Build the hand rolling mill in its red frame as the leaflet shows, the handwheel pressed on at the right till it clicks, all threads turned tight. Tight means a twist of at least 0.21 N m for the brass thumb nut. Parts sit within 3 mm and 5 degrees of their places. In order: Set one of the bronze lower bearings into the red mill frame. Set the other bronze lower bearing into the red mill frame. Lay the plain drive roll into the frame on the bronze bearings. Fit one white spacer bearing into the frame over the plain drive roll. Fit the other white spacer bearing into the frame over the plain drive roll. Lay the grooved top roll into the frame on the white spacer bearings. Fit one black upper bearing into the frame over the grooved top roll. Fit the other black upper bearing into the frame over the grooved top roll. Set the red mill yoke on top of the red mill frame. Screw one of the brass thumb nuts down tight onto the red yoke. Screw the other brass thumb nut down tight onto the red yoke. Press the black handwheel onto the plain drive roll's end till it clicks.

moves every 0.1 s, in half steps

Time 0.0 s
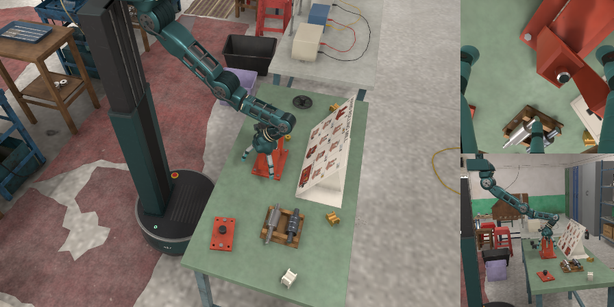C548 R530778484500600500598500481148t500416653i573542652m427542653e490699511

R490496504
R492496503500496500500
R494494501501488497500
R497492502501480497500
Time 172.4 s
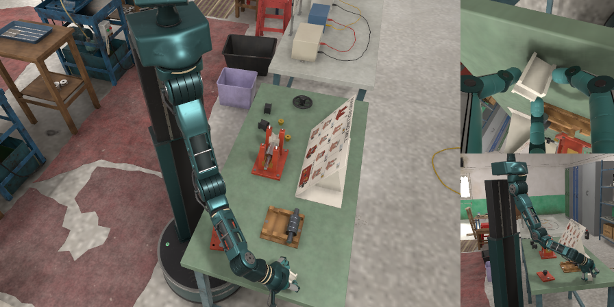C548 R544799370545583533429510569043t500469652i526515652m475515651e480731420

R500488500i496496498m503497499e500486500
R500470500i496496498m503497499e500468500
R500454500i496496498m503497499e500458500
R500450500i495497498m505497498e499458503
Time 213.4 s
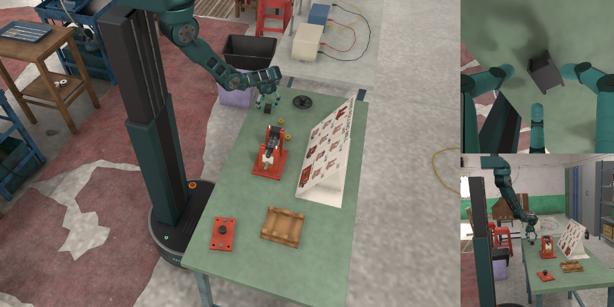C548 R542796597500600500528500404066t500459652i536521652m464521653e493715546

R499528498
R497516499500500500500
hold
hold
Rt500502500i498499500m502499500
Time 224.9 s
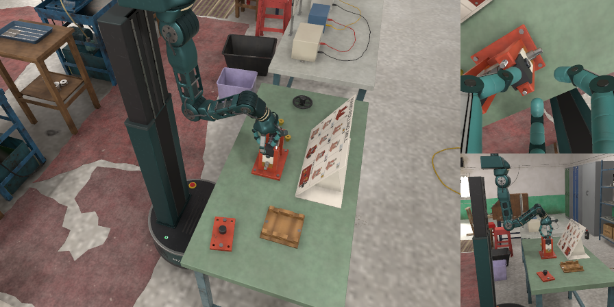C548 R532756488503600495403502478047t500468653i529516652m473515652e459729516

R440526407501494502500t500503499i498499499m502499499
R440530407501494502500t500508497i493496497m509495497
R442532409501494502500t500502500i498499500m502499500
R443534408501494502500t500505499i493496498m506497498
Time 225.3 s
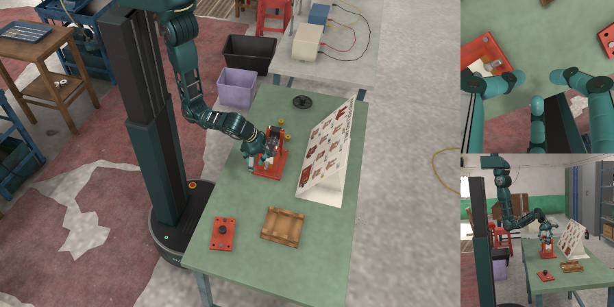C548 R518763466502600497404502473033t500475651i522513651m479512650e459729512

R442536409501494502500t500496502i503502502m496502502
R443538411501494502500
R444540413499494503500t500496501
R444540413499494503500
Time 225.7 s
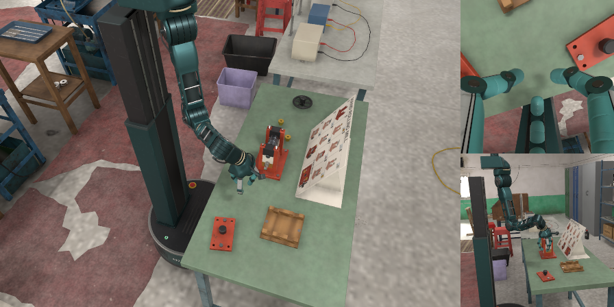C548 R506771446502600499405501469040t500472653i525514652m476514652e461727502

R445542412499494503500
R446544413501494502500
R446548416501494502500
R450550423501494502500
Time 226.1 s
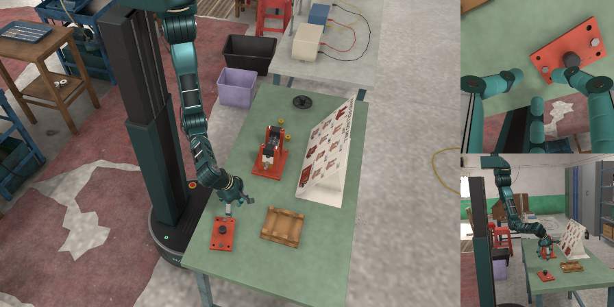C548 R495780428501600500407501464041t500471652i525514653m475514652e461722487

R456550433500494500500
R466544453498496501500
R479536473498496501500
R491520489
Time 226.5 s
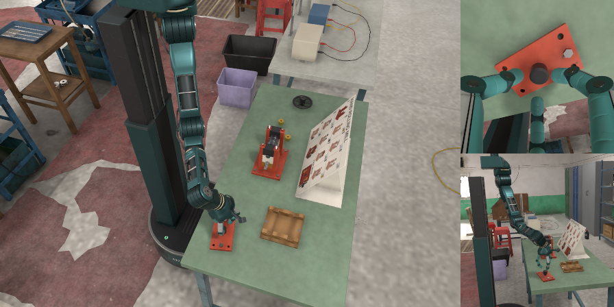C548 R488790416500600500408500461041t500471652i525514653m475514652e460716474

hold
hold
hold
hold
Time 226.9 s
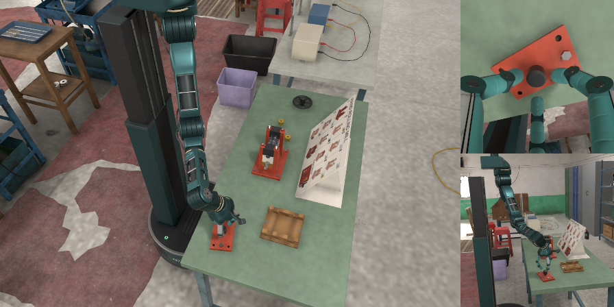C548 R488790416500600500408500460041t500471652i525514653m475514652e460715473

hold
R496516505
R495530508
R494536506501502502500
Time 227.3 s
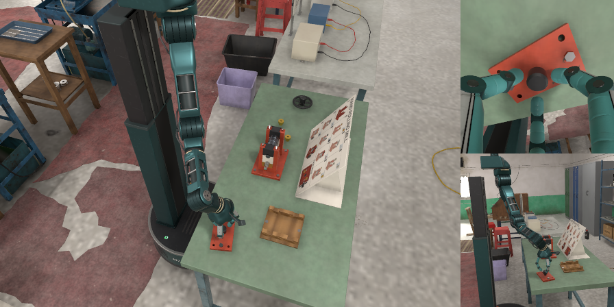C548 R487794417500600500408500461041t500471652i525514653m475514652e460715473

R497530502
R497518502500500500500
hold
hold
Rt500503500i497498500m502499500
